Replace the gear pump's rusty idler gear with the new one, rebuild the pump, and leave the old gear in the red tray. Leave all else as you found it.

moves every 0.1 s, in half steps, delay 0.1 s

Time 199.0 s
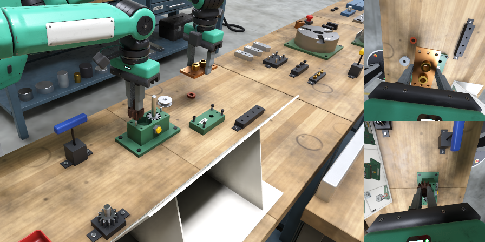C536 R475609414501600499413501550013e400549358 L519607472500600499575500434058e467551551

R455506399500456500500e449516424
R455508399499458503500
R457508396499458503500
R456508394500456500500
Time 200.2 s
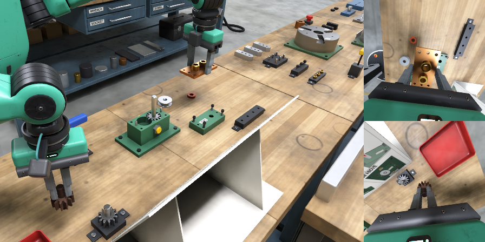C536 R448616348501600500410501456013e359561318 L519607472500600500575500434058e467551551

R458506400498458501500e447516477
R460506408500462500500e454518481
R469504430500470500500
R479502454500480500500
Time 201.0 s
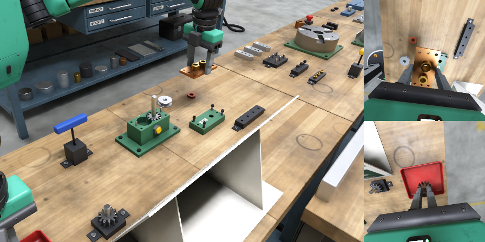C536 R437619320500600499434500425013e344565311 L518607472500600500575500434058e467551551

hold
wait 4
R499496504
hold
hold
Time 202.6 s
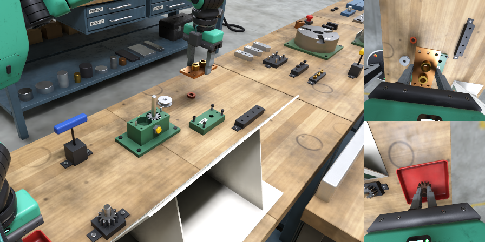C536 R437630322500600499434500425013e344569311 L518607472500600500575500434058e467551551

R497514503
R498506501
hold
hold
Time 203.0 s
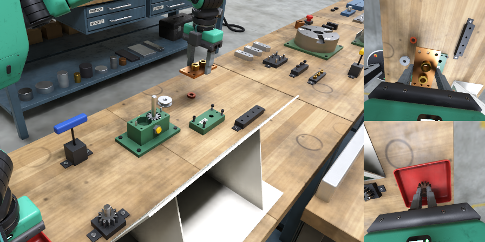C536 R437633322501600499434500425013e344571310 L518607472500600500575500434058e467551551

hold
R498504501500500500523
hold
hold
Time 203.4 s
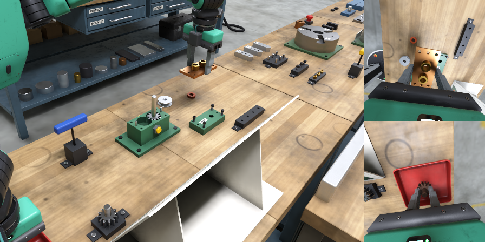C536 R437633322500600499434500425033e344571310 L518607472500600500575500434058e467551551

hold
R498488501
R498472501e508484504
R501454502
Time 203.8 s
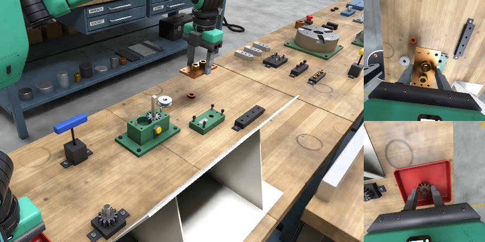C536 R437632322500600499434500425036e344571310 L518607472500600500575500434058e467551551

R502436506
R517442520
R539464542
R559488561
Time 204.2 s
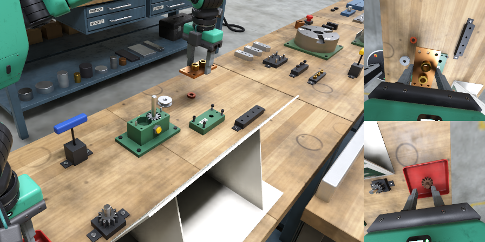C536 R440621325501600499434500425036e346566312 L518607472500600500575500434058e467551551

R569500571
R569504572e583494537
R567506573e582494541
R564504570
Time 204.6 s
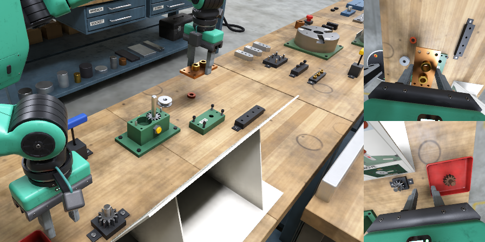C536 R455622339500600499434499425036e362564318 L519607472500600500575500434058e467551551

R561504567
R550502553
R535502537
R517500520
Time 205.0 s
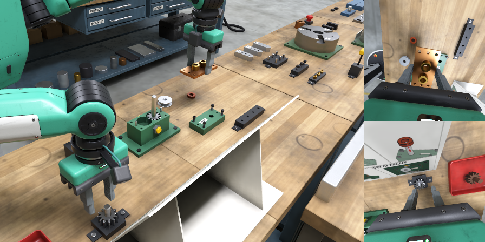C536 R467623352500600499434499425036e376564326 L519607472500600500575500434058e467551551

R505500509
hold
hold
hold
hold
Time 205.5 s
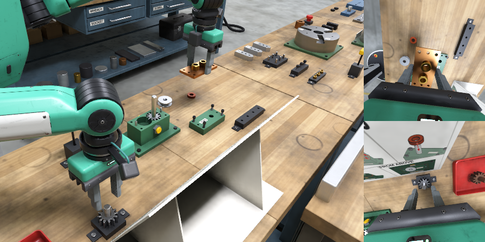C536 R469623354500600499434500425036e379565328 L519607472500600500575500434058e467551551

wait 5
R495498497
hold
hold
hold
R496514501500500500492
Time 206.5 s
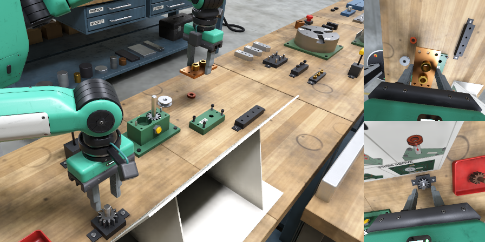C536 R469623354500600499434500425036e379565328 L519607472500600500575500434058e467551551

R497532503
R496546501
R496546501
R496536499
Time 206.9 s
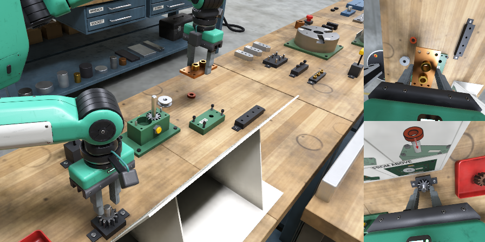C536 R469629354500600499434500425028e380568328 L519607472500600500575500434058e467551551

R496522501
R496510501
hold
hold
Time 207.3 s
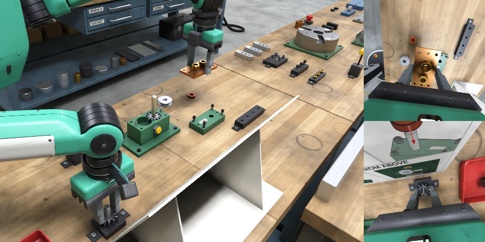C536 R469634354500600499434500425028e380570327 L518607472500600500575500434058e467551551

R496502499500500500472
hold
hold
hold
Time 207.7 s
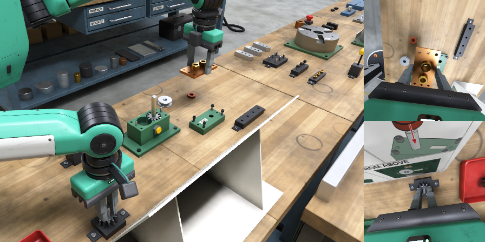C536 R469634354501600499434500425013e380570327 L519607472500600499575500434058e467551551

R496500499
R496486499 L497494499
R496468499
R496438501500502500500e502470508
R497420509500506500500e504460511
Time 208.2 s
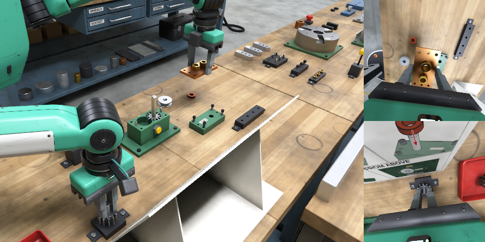C536 R469631354500600499434500425013e379569327 L519607472500600500575500434058e467551551

R500426540500522500500e515464520
R501450569500540500500e526472528
R503472589500552500500e531480532
R503480596500556500500e535480537
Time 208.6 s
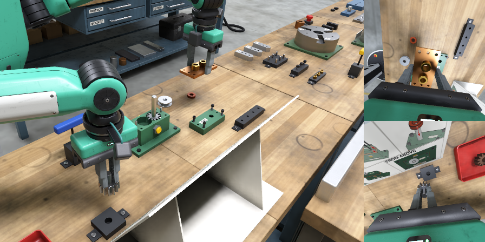C536 R469618364500600499420500441013e381561331 L519607472500600500575500434058e467551551

R501486601500556500500e538484540
R500486599499556498500e537480543
R501486596499558498500
R501486596502558499500
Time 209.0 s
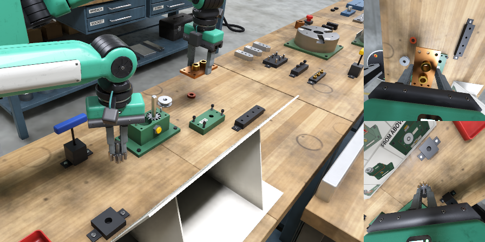C536 R470616386500600499402500478013e388556339 L519607472500600500575500434058e467551551

R501486596502556499500
R501486596500556500500
R504488599500556500500
R510488598500552500500
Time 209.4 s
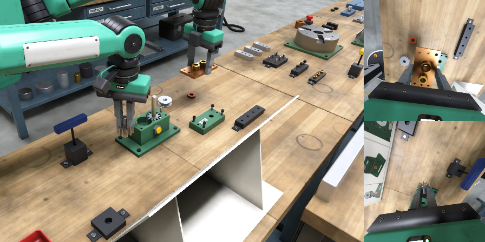C536 R472613406500600499402500520013e396552350 L519607472500600500575500434058e467551551

R522492589500538500500e540492573
R532496576501522497500e540500573
R532500555501510497500e531506559
R524502534e525512545
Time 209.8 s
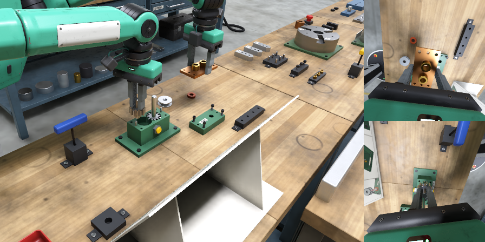C536 R478613425500600499410500543013e405550365 L519607472500600500575500434058e467551551

R511498515
R501496504
hold
hold
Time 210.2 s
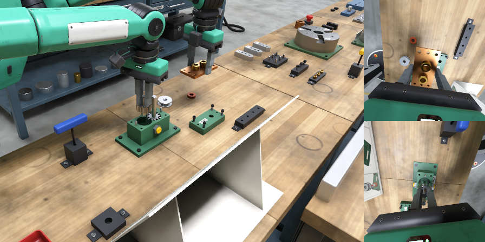C536 R480613428500600499410500544013e407551370 L519607472500600500575500434058e467551550

hold
hold
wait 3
R497516499
R498532501
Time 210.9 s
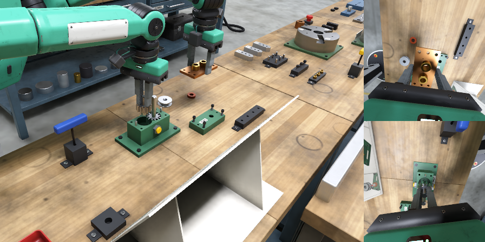C536 R480613428500600499410500544013e407551370 L519607472500600500575500434058e467551551

R496536501
R496530501
R496524501499498498500
R496518501
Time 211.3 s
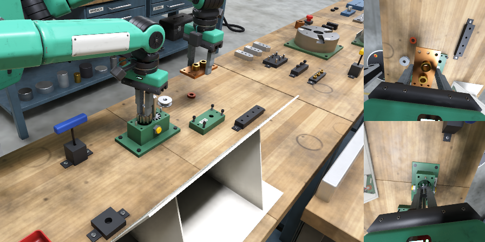C536 R481621428500600499410500544013e409555370 L519607472500600500575500434058e467551551

R496516499
R497516499
R497516499
R497516499
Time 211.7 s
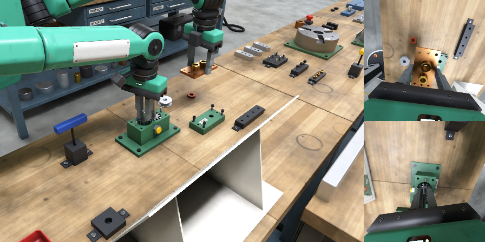C536 R481626428501600499410501543013e409557370 L519607472500600500575500434058e467551551

R496508499
hold
hold
hold
R497500499500500500515
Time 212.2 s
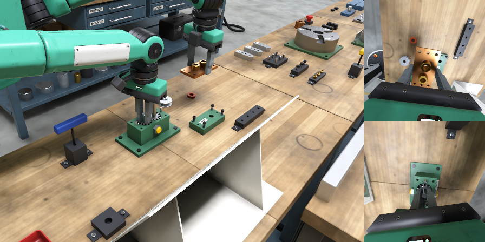C536 R481627428501600499410501543013e409558370 L519607472500600500575500434058e467551551

hold
hold
hold
R490492503
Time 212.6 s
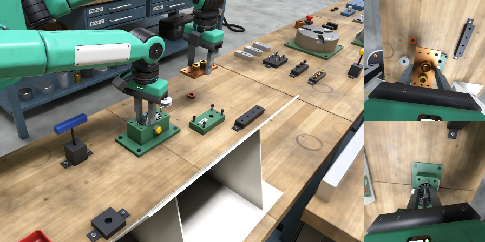C536 R481627428501600499410502543027e410558370 L519607472500600500575500434058e467551550

R490476503
R490450503
R493428498
R492420496 L489494493
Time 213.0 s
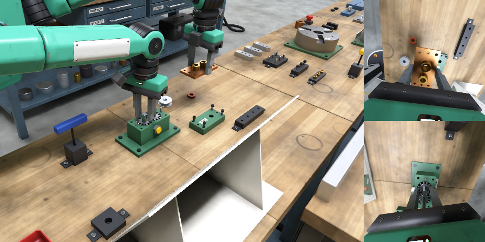C536 R481623428501600499410501543028e409556370 L519607472500600500575500434058e467551551

R487420492501502502500 L481496479
R467436481501506502500 L464498459
R438466463500512500500 L445498440e508488466
R417488449499516498500 L431496428e508482458
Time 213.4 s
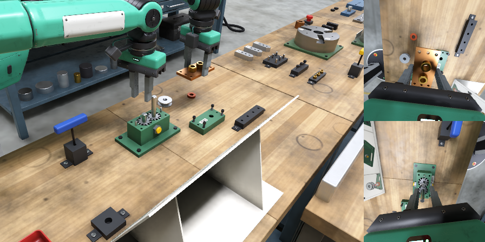C536 R478607427500600499411500545028e405548368 L515608468500600499575500434058e468551549

R407498446500518500500e444478423 L425496421e509482449
R408504447500518500500e442482430 L426498421e510486444
R410506449501518502500e440486431 L426500421e510488438
R413504450501516502500 L429498422e507488437
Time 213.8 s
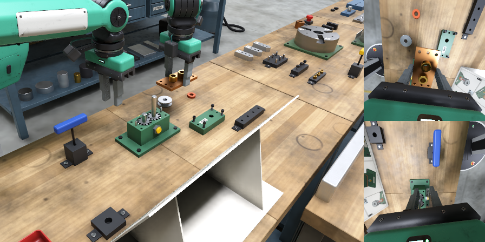C536 R460606416501600499417502556028e393543352 L500608452501600500575499434058e469547540

R418502453501514502500 L432498425e507488435
R428502460500512500500 L440496437e505490442
R449502470500510500500 L456496455500500500500e503494455
R470502484 L476496476e502498472
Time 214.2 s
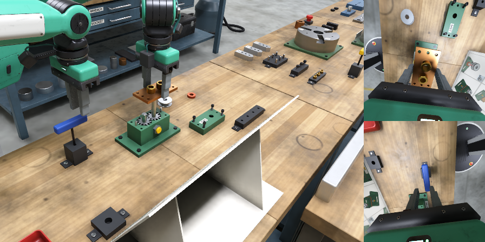C536 R443607406501600499423501564028e380540339 L487609436500600500575500434058e470544527

R488500495 L491496492e501500485
R496498501 Le500500494
hold
R496498501500502500500
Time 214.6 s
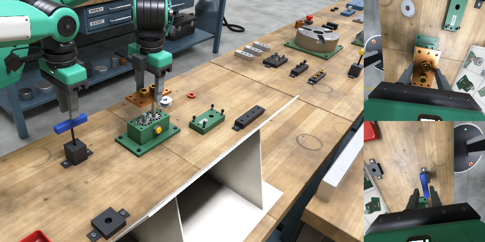C536 R439608404501600499425501566028e377540337 L484609433500600500575500434058e470543524

hold
R498498501500500500500
hold
hold
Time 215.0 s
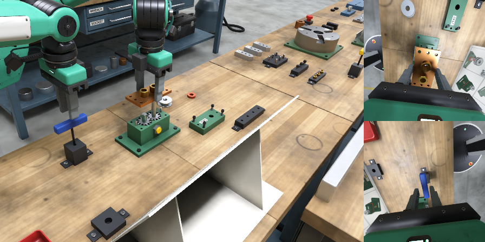C536 R439608404501600499425501566028e377540337 L484609433500600500575500434058e470543524

hold
hold
hold
L498496501
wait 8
L496504501
L496514501498500501500
L498522501
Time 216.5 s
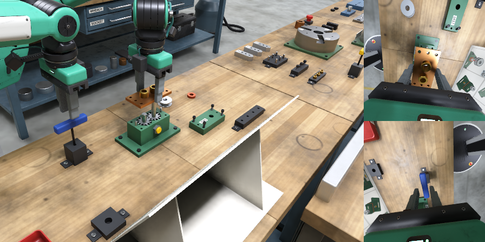C536 R439608404501600499425501566028e377540337 L484610433500600500575500434058e470543525

L498522501
L498528501
L496532501
L497534499e506514492
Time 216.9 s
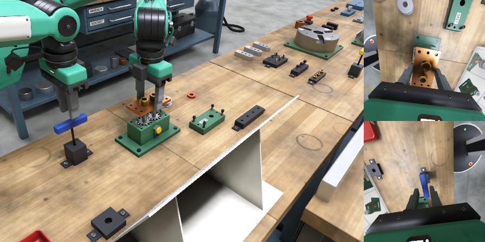C536 R439608404501600499425501566028e377540337 L484617433500600499575500434058e471547525

L497534499e506512492
L496530501e506514492
L496524501e505514496
L498518501e505512494
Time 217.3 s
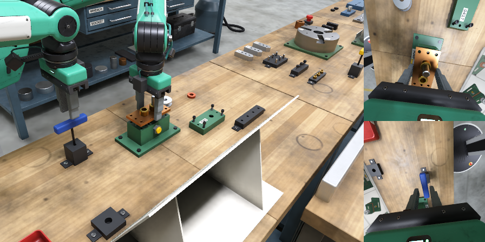C536 R439608404501600499425501566028e377540337 L484625433500600499575499434058e472549524

L498514501e505510494
L498506501e503508495
Le501504496
hold
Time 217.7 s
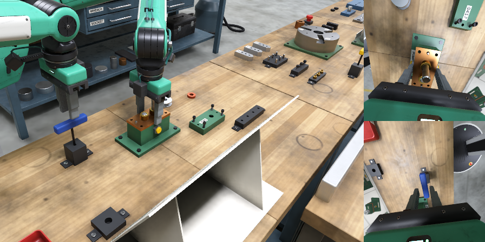C536 R439608404501600499425501566028e377540337 L484628433500600499575500434058e473551523

hold
L496502501499500498522
hold
hold
hold
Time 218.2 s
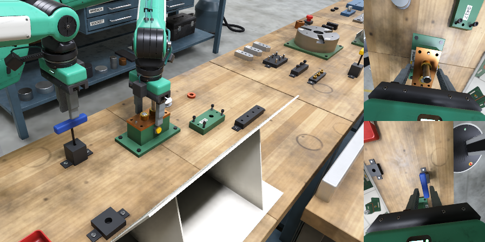C536 R439608404501600499425501566028e377540337 L484628433500600499575499434080e473551524

L500496500
L498480501
L497458499
L497434499
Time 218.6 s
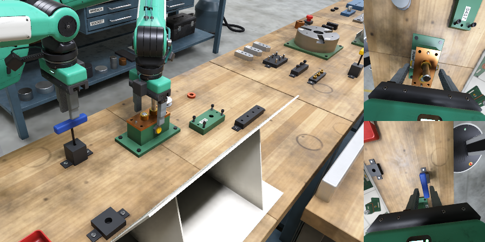C536 R439608404501600499425501566028e377540337 L484626433500600499575499434080e473551524

L500420500e488468502
L511418507e488468502
L528434514e492480507
L555478527e502506512
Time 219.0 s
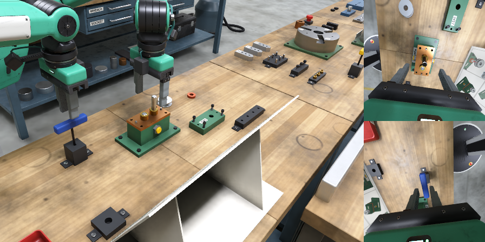C536 R439608404501600499425501566028e377540337 L486610434500600499575499434080e470545525

L577522536e510526512
L589544541e513538515
L589546541e513538508
L587546542e514540504
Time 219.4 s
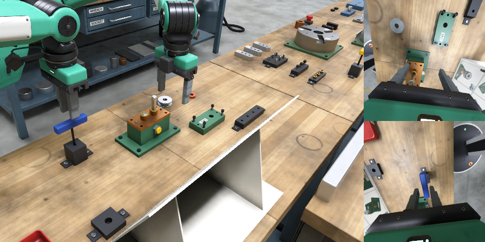C536 R439608404501600499425501566028e377540337 L502614441500600499575499434080e471548529

L584544540e512536498
L582544539
L576540535501500497500
L559530527
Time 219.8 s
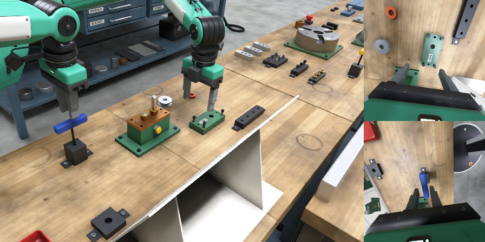C536 R439608404501600499425501566028e377540337 L521624450500600499575500434080e474556530

L539518517
R496498499 L517506507
L503500501
hold
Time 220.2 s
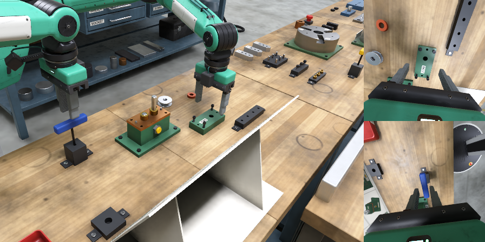C536 R439608404501600499425501566028e377540337 L528628453500600500575499434080e475560529

hold
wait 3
L496514499
L495534497e506516487
L496552499e508524487
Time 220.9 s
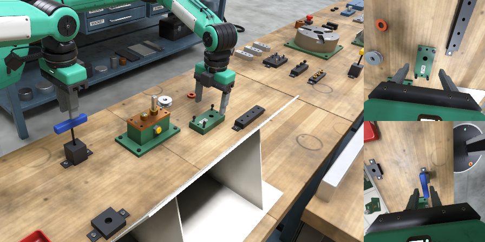C536 R439608404501600499425501566028e377540337 L528629453501600500575499434080e475560529

L497558499e507528489
L498550501e505522490
L497532499e505520490
L496514499e504514492
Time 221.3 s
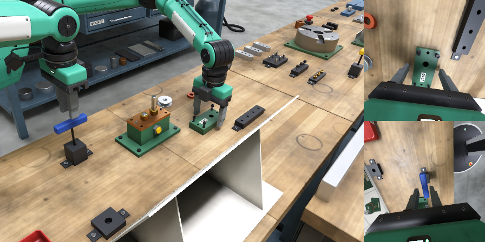C536 R439608404501600499425501566028e377540337 L528641453501600500575499434080e476565528

Le502506493
hold
hold
L498498501500500500460
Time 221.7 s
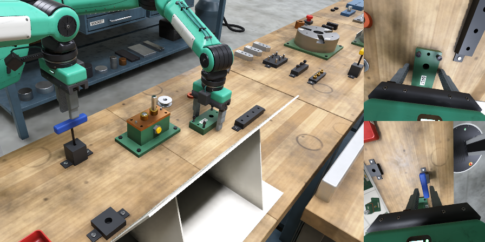C536 R439608404501600499425501566028e377540337 L528643453501600500575499434080e476566528

L498498501500500500460
L498498501500500500460
L498498501500500500460
L497494499500500500490
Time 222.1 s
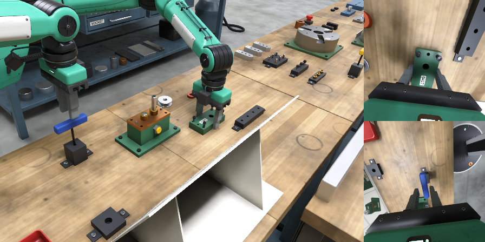C536 R439608404501600499425501566028e377540337 L528643453501600500575499434056e476566528

L497480499500500500490
L497460499500500500490
L494432500
L485408499e492462502
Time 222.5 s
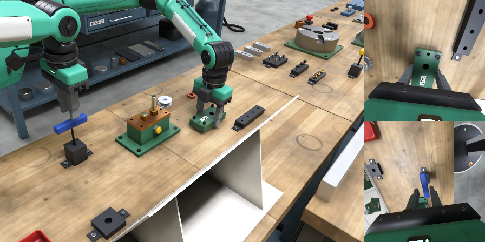C536 R440608404500600499425501566028e377540337 L528639453500600500575500434056e476565528

L463404497e488456510
L442412495e486456517
L423420495e484460524
L416424493e484460522
